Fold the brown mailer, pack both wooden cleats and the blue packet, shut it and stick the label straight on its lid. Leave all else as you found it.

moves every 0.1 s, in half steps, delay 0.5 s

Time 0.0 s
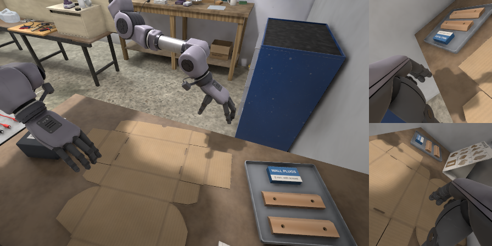C543 R422603337500600500593500463096t515488623i526605624m505606625r484606622l460602603e323555373 L526614388500600500407500536096t515512623i526395624m505394625r484394622l460398603e444554453

hold
Lt507496501i500497499m500499500
Lt537474501i501491496m500491499r500496499
Lt557443487i503475486m500478495r499486495l499495497
Lt548419466i504468477m500462483r497472485l498490493
Lt508414454i503472476m500466480r497470480l496484486
Lt484442465i502486486m500480484l496484484
Lt480472484i500496496m500492492r499491492l498493493
Lt488491497i500498498m500499499l499497497
Lt494502506i499506506m500524517r501512510l500501501
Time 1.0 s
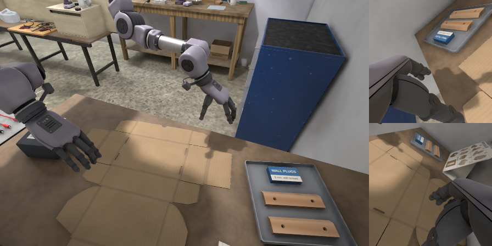C543 R422603337500600500593500463096t515488623i526605624m505606625r484606622l460602603e323555373 L526614388500600500407500536088t554486623i527384620m505382624r483388620l460397602e444554453

Lt492511513i498518514m500582518r506557522l506526514
Lt484517516i497524517m500606477r509597494l514568507
Lt476516512i498516510m500576440r507586452l516577470
Lt481510505i499510505r503542440l509548450
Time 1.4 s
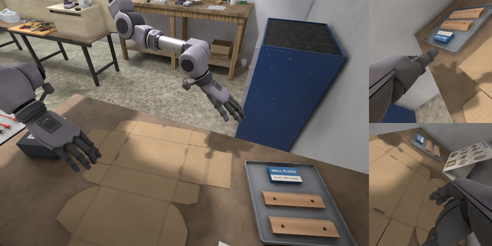C543 R422603337500600500593500463096t515488623i526605624m505606625r484606622l460602603e323555373 L526614388500600500407500536031t563401576i530360602m505348603r480358600l456381589e444554453

Lt492510501i500504502l502513462
Lt497510498i500503502m500499495
Lt497510495i500504502r500499497l500500496
Rt507504501i500503499m500501500
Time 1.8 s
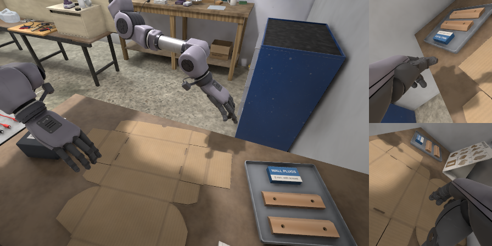C543 R422603337500600500593500463096t515488623i526605624m505606625r484606622l460602603e323555373 L526614388500600500407500536000t553410590i528377615m505433618r486421620l464416605e444554453

Rt537527501i501509496m500509499r500504499 Lt499504500
Rt557557487i503525486m500522495r499514495l499505497
Rt548581466i504532477m500538483r497528485l498510493
Rt508585454i503529476m500534480r497530480l496516486
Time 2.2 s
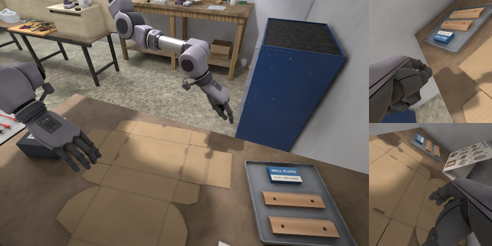C543 R422603337500600500593500463096t515488623i526605624m505606625r484606622l460602603e323555373 L526614388500600500407500536000t535413596i527386620m505460564r489463560l473464556e444554453

Rt484558465i502514486m500520484l496516484
Ri500503497m500508492r499509492l498507493
Rt489508497i500500499m500501499l499503497
Rt494497507i499492507m500476517r501488510l500499501
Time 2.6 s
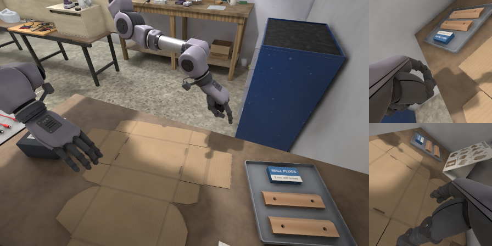C543 R422603337500600500593500463087t554514623i527616620m505618624r483612620l460603602e323555373 L526614388500600500407500536000t533422594i526390621m505460564r489462559l473464554e444554453

Rt491489514i498482514m500418518r506444522l506474514
Rt483483516i498482513m500394477r509404494l514432507
Rt477483511i498481510m500424440r507414452l516423470
Rt484489505i499489504r503458440l509452450
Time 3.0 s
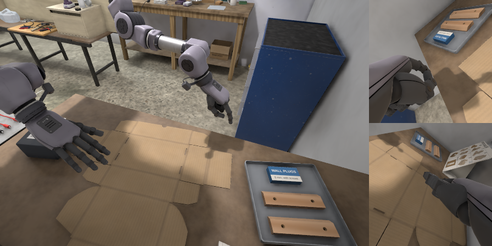C543 R422603337500600500593500463032t563599576i530640601m505652603r480642600l456619589e323555373 L526614388500600500407500536000t533422594i526390621m505460564r489462559l473464554e444554453

Rt492495500i499494501l502487462
Rt497497502i500497500m500501495
Ri500502499r500500497l500500496
Rt499499501 L500502503
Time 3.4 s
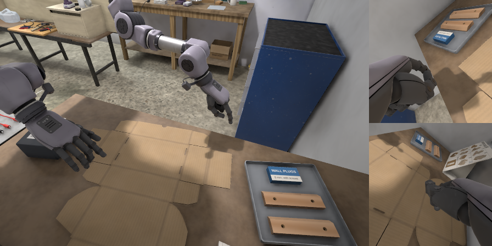C543 R422603337500600500593500463000t550590589i528621617m505567618r486579620l464584605e323555373 L526614388500600500407500536000t533422594i526390621m505460564r489462559l473464554e444554453

Rt500500499r500500499 L503508514500496497500
Rt500500499 L506522534501492493500
L508536558501488490500
L511546580503484486500
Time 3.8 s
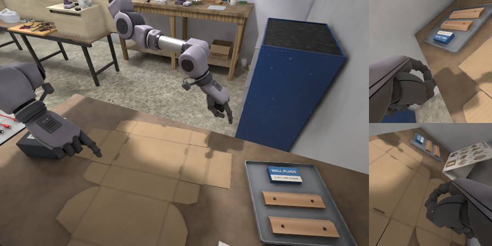C543 R422603337500600500593500463000t534579594i526608622m505540564r489537560l473536556e323555373 L526614388500600500407500536000t533422594i526390621m505460564r489462559l473464554e444554453

L511556604504480482500
L505560622505480477500
L497562642505480472500
L487556652505484469500
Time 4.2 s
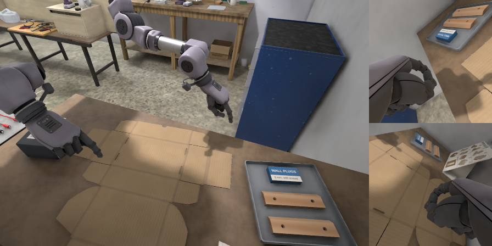C543 R422603337500600500593500463000t533578595i526610621m505540564r489537559l473536554e323555373 L527616392502600500406502534000t533422594i526390621m505460564r489462559l473464554e443555455

L473548658505492466500
L461536659504500465500
L445524650505508466500
L429512634502516469500
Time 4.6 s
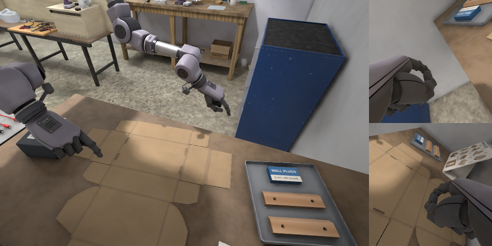C543 R422603337500600500593500464000t533578595i526610621m505540564r489537559l473536554e323555373 L530625409512599503403511523000t533422594i526390621m505460564r489462559l473464554e436563466

L413502616501526473500
L399494597500536480500
L384488577497544489500
L375484558496548499500
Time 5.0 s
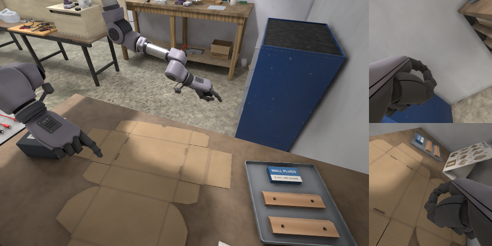C543 R422603337500600500593500464000t533578595i526610621m505540564r489537559l473536554e323555373 L526636445537593508408535516000t533422594i526390621m505460564r489462559l473464554e421569487

L364484544496550507500e431436606
L354484534496552516500e438428596
L352484524495552523500e451426586
L357482518496548527500
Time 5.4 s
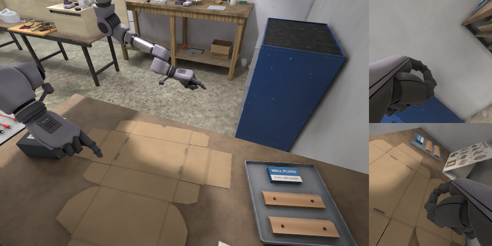C543 R422603337500600500593500464000t533578595i526610621m505540564r489537559l473536554e323555373 L508637470555584500421552532000t533422594i526390621m505460564r489462559l473464554e401567512

L362482520496544530500
L370480520498540531500
L389480518501534528500
L408482515501528525500
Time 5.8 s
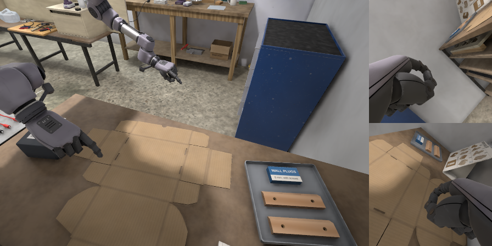C543 R422603338500600500593500464000t533578595i526610621m505540564r489537559l473536554e323555373 L479633480547585479435550557000t533422594i526390621m505460564r489462559l473464554e386553535

L427486513500522520500
L452490509500514514500
L475494503500508508500
L492498500
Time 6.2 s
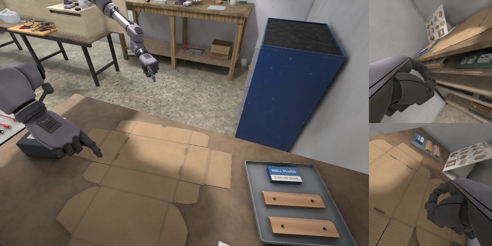C543 R422603338500600500593500464000t533578595i526610621m505540564r489537559l473536554e323555373 L449630483520592466447540575000t533422594i526390621m505460564r489462559l473464554e379538549

hold
hold
R500498500 L500498500
R500488500e500488500 L500488500e499488499
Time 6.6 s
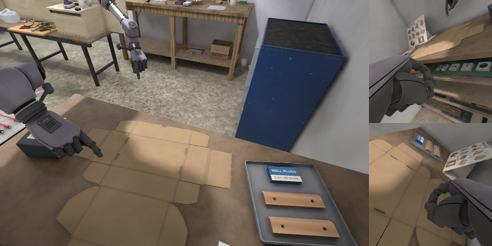C543 R422603338500600500593500464000t533578595i526610621m505540564r489537559l473536554e323555373 L433627486501594465455532583000t533422594i526390621m505460564r489462559l473464554e378530555

R500470500e500470500 L500472500e499470499
R500454500e499456499 L500456500e500456500
R500450500e499454496 L501450501e501450504
R500450500e499454496 L501448501e503450506
R500456500e500456500 L500454500e499456499
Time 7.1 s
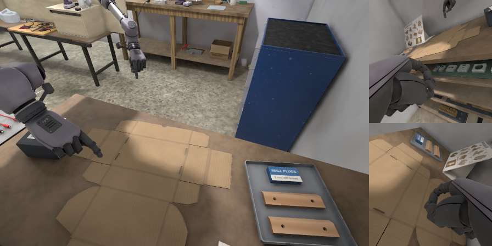C543 R422603337500600500593500463000t533578595i526610621m505540564r489537559l473536554e323555373 L431626486499594465455531584000t533422594i526390621m505460564r489462559l473464554e378530556

R500468500e502460507 L500468497e494468489
hold
R500498500
hold
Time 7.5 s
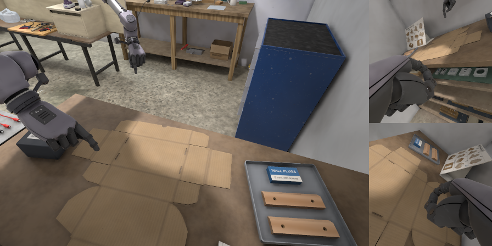C543 R422595337500600500593500464000t533578595i526610621m505540564r489537559l473536554e323548372 L431618486499594465455531584000t533422594i526390621m505460564r489462559l473464554e378521557

L499498501
hold
hold
B501502496
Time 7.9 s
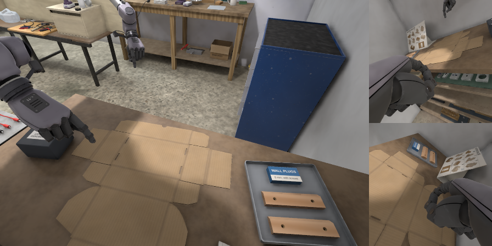C543 R422588337500600500593500464000t533578595i526610621m505540564r489537559l473536554e323540373 L432611486499594465455531584000t533422594i526390621m505460564r489462559l473464554e378514555

B502505490
B504509483
B506513477
B508516470
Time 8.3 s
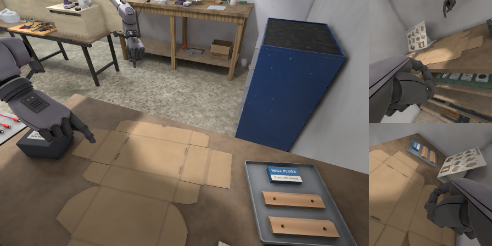C543 R422588337500600500593500463000t533578595i526610621m505540564r489537559l473536554e323540373 L431611486499594465455531584000t533422594i526390621m505460564r489462559l473464554e378514556

B510519463
B512522457
B513526451
B515529446
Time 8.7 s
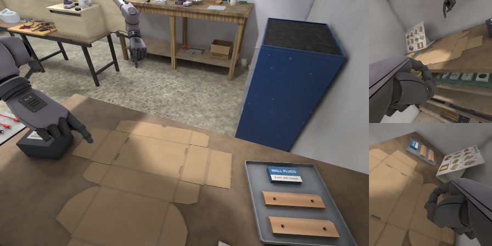C543 R420588338500600500592500460000t533578595i526610621m505540564r489537559l473536554e323540376 L435611486498594465458531585000t533422594i526390621m505460564r489462559l473464554e382514557

B516531441
B518533436
B519535432
B521538427
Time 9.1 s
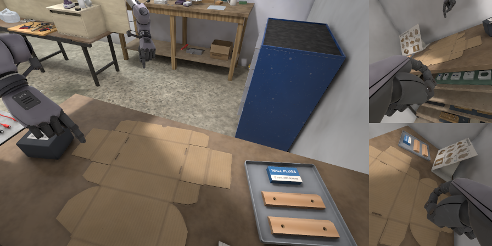C543 R416588340500600500587500450000t533578595i526610621m505540564r489537559l473536554e323540388 L447611486494594465468531590000t533422594i526390621m505460564r489462559l473464554e401514562

B522540423
B523541420
B523542418
B524544415
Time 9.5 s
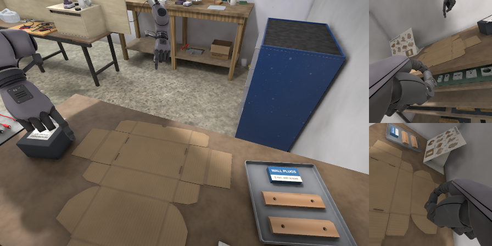C543 R409588345500600500577500436000t533578595i526610621m505540564r489537559l473536554e326540408 L465611483488594467485531594000t533422594i526390621m505460564r489462559l473464554e432514566

B525544414
B526545412
B525545412
B525545411
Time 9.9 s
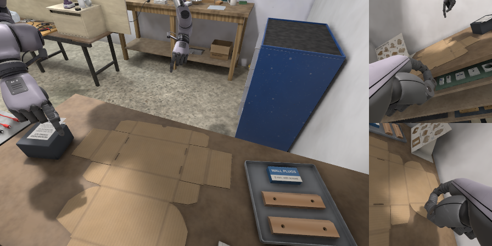C543 R402588353500600500560500420000t533578595i526610621m505540564r489537559l473536554e334540432 L488611474481594471506531595000t533422594i526390621m505460564r489462559l473464554e473514563

B525545413
B525544416
B524543416
B523542418
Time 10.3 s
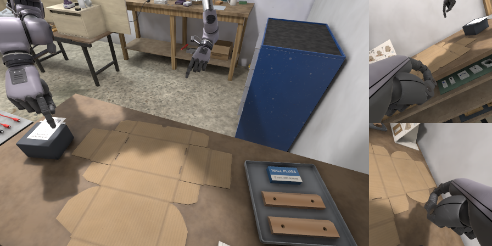C543 R396588363500600500538500408000t533578595i526610621m505540564r489537559l473536554e350540456 L510611459474594476530531590000t533422594i526390621m505460564r489462559l473464554e517514548

B523541420
B522540423
B521538426
B519535431
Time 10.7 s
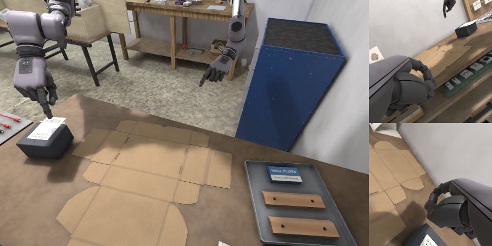C543 R393588374500600500513500401000t533578595i526610621m505540564r489537559l473536554e372540476 L528611438469594484552531580000t533422594i526390621m505460564r489462559l473464554e558514523

B518533435
B516531441
B515529446
B513525451
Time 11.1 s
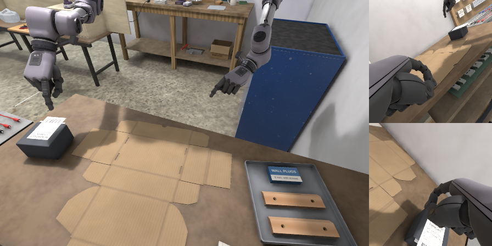C543 R393588385500600500490500400000t533578595i526610621m505540564r489537559l473536554e396540489 L539611416466594491569531566000t533422594i526390621m505460564r489462559l473464554e587514491

B511521458
B509519464
B508516470
B506513477
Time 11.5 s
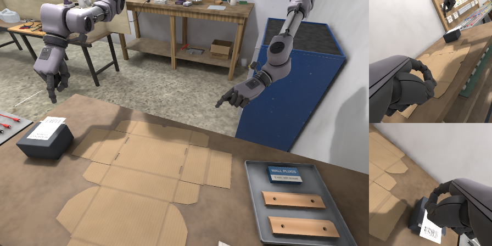C543 R394588393500600500472500404000t533578595i526610621m505540564r489537559l473536554e418540495 L543611397465594498580531552000t533422594i526390621m505460564r489462559l473464554e606514460

B504509484
B502505490
hold
hold
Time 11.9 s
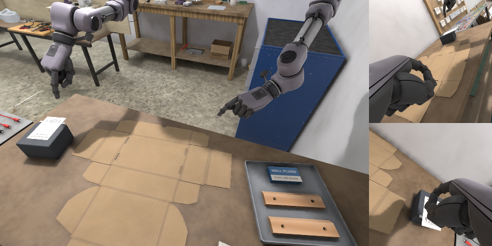C543 R396588398500600500461500408000t533578595i526610621m505540564r489537559l473536554e433540497 L544611385465594502585531542000t533422594i526390621m505460564r489462559l473464554e614514438

hold
hold
hold
R509532479493494499500 L494532492500502500500
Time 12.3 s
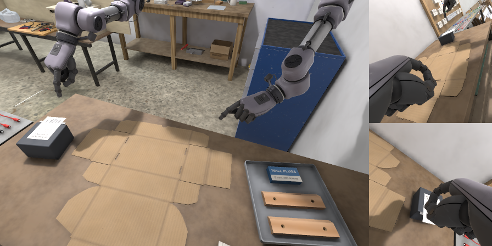C543 R397588400500600500457500410000t533578595i526610621m505540564r489537559l473536554e439540497 L544611380465594504587531538000t533422594i526390621m505460564r489462559l473464554e617514429

R519562457486486497500 L488566480500504500500
R524576446480484498500 L484578473500506500500
R523576444480484498500 L483580475500508500500
R524576446480484498500 L484580476501506499500
R520576444480484498500 L484574476501506499500
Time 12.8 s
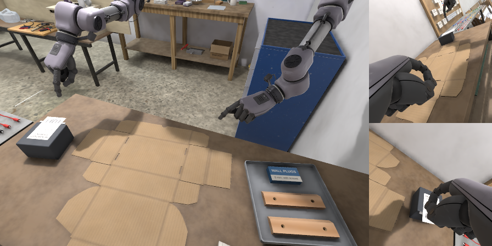C543 R397588400500600500457500410000t533578595i526610621m505540564r489537559l473536554e439540497 L544611380465594504587531538000t533422594i526390621m505460564r489462559l473464554e617514429

R522576446482486496500 L490546487
R523578447482488496500
R524578449483488495500
R523578447486490495500
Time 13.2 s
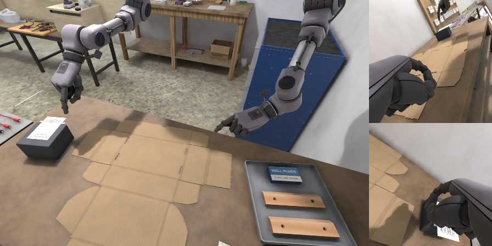C543 R401602390502599489466490406000t533578595i526610621m505540564r489537559l473536554e448546487 L541626376465593505588531535000t533422594i526390621m505460564r489462559l473464554e605529428

R522576446489490497500
R520570450490490499500
R514544469
hold
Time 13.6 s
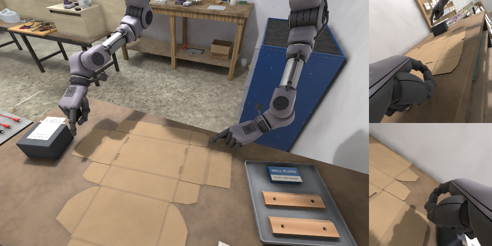C543 R406618378506597476476478405000t533578595i526610621m505540564r489537559l473536554e450551476 L539636373465594506589531533000t533422594i526390621m505460564r489462559l473464554e596537424

hold
hold
R499506501499498499500 L500508500500498500500
R497514500499496499500 L499514501500496500500
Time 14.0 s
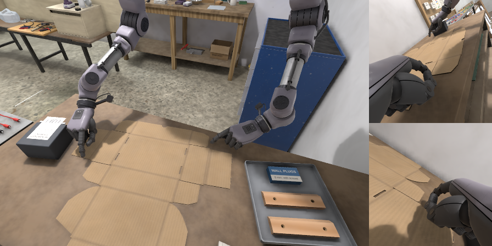C543 R411634366511594468483470406000t533578595i526610621m505540564r489537559l473536554e446554462 L539636373466594506589531533000t533422594i526390621m505460564r489462559l473464554e597537424

R496518501500494500500 L497516503499494501500
R497516500500494500500 L497516503500494500500
R499516501500494500500 L497516503500494500500
R496514501500494500500 L497516503500494500500
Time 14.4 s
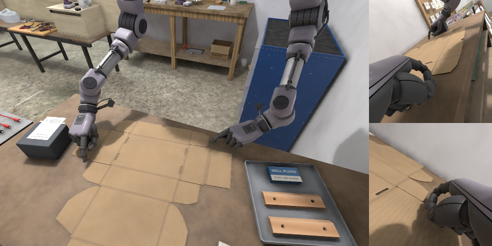C543 R412636365511594467483469406000t533578595i526610621m505540564r489537559l473536554e445554460 L539636373466594506589531533000t533422594i526390621m505460564r489462559l473464554e597537424

R500510503 L496510499
R509504505 L493504496
R511504508i500498501 L490502493i500502501
R511502508 L491502495
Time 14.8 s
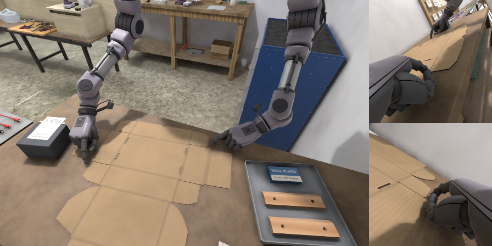C543 R411640365513594467486469406000t533578595i526610621m505540564r489537559l473536554e442554458 L539639374465594505588531536000t533422594i526390621m505460564r489462559l473464554e595538424

R507502510i500496501 L494502497i500503501
R504502513 L500502500
R502502518i500495502 L501502499i500503501
R502502524 L504502496i500503501
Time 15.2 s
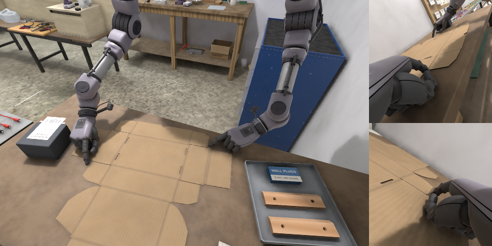C543 R412641365514593467489468406000t533578595i527612620m505540564r489537559l473536554e440554457 L538641373465593504587532538000t533422594i527388621m505460564r489462559l473464554e593540424

R502502535 L507502493i500504501
R504502542i499494502 L508502489
R502502549 L508504486
R504502551i499494502 L508504480
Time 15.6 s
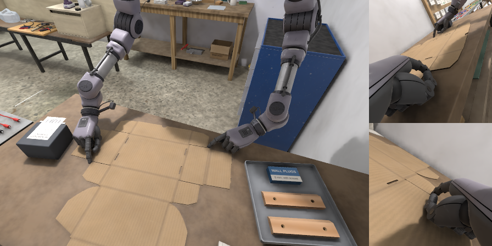C543 R413641367514593467489468406000t533578595i527612620m505540564r489537559l473536554e442554459 L537641372464593504587532538000t533422594i527389621m505460564r489462559l473464554e592540423

R505502555i499494502 L507502479i500504502
R507504556 L505502477i500505502
R507504554i499494502 L502504472
R507504551 L498504465
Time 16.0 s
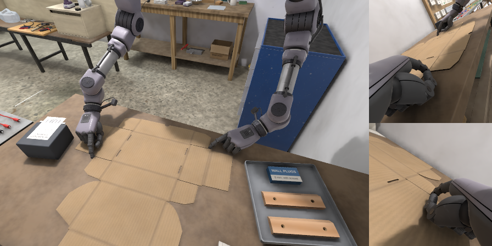C543 R413641374514593467489468406000t533578595i527612621m505540564r489537559l473536554e442553465 L538641371464593504587532538000t533422594i527389621m505460564r489462559l473464554e593540422

R508504547i499493503 L495504459
R507504545 L494504461
R505502530i499493503 L495504473
R502502513 L500502489
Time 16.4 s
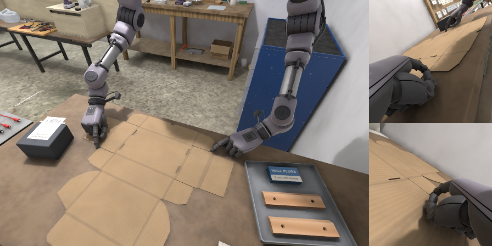C543 R414641385514593467489468406000t533578595i527611621m505540564r489537559l473536554e441551475 L539641367464593504587532538000t533422594i527389621m505460564r489462559l473464554e593541419

R493498502 L510498501
R484492499 L517490502
R484478499 L516478504
R489468497503500500500i500495501 L507468501i500500501
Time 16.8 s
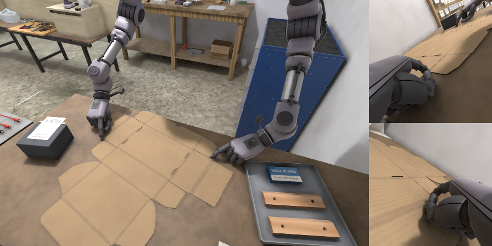C543 R416641394514593467489468406000t533578595i527611621m505540564r489537559l473536554e440548482 L538641359464593504587532538000t533422594i526390621m505460564r489462559l473464554e592543413

R489472497509500503500i500503499 L486476492500504500500i500497499
R489482497514498503500i501506498 L466490484501508501500i500497499
R484486496518498504500 L451496478500510503500
R483488495518500504500 L453498480500512503500
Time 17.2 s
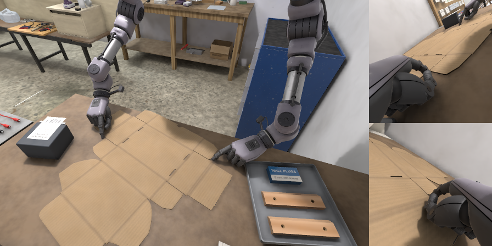C543 R415640395514593467489468406000t533578595i526607623m505540564r489537559l473536554e440547484 L539640358465593504587531538000t533422594i526393622m505460564r489462559l473464554e593542413

R491490495518502504500i500501499 L456498480501510501500
R496492493517504505500 L454498478501508501500
R497492494517504508500 L454498478501508501500
R500494492520504508500 L451500475500510500500
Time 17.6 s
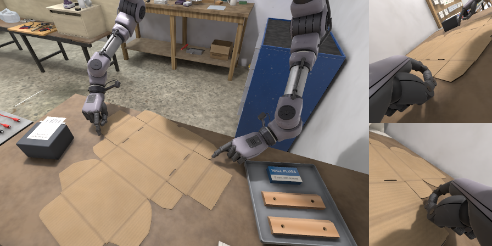C543 R412635396513595473490474404000t533578595i526607623m505540564r489537559l473536554e441546486 L537636356465593505588531536000t533422594i526391622m505460564r489462559l473464554e594541414

R505494483524508512500 L436500466500512500500
R509494476526510514500 L419500458500514500500
R507494481519508510500 L410500449500516500500
L411500448500518500500
